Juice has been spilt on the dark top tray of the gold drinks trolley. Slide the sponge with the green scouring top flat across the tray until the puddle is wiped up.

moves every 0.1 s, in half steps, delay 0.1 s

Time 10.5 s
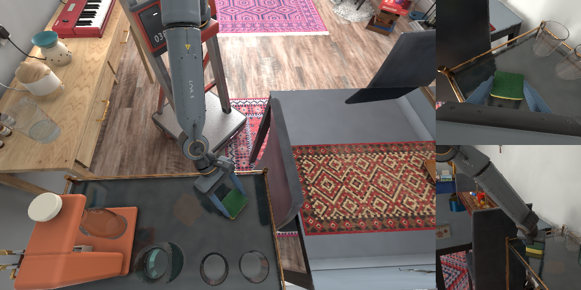C561 R515678287548577458434499425079e478549395

R522500507500492500500
R513500506
hold
hold
hold
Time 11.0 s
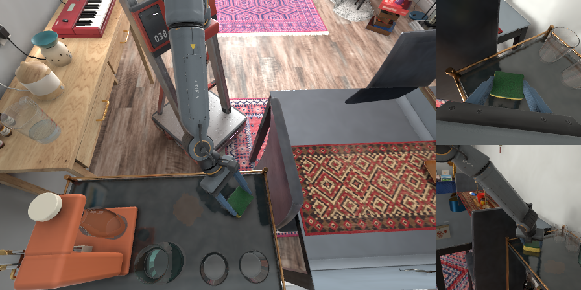C561 R519677288550577460438500421079e479550395

R503504501500500500540
R503504501500500500540
R503502501500500500540
R503502501500500500540
R503502501500500500524
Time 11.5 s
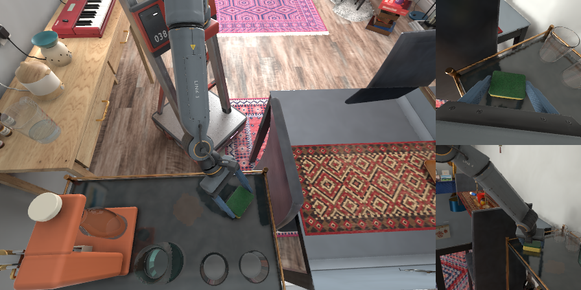C561 R519677288550577460438500421107e479550395

hold
R499498503
R498490505
R495478508
R490464512
